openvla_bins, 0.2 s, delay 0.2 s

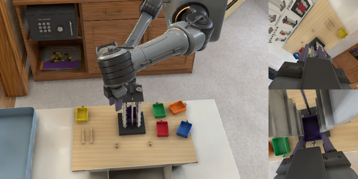R -19 94 1841, 4 96 28, -100 6 -7, 57. L -79 65 1540, -2 70 72, -63 -56 54, 32. Base. Camera 1449, 1 -70 -72

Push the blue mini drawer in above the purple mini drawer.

127 126 131 128 128 128 185 128 128 128 128 128 128 87 128 128 128
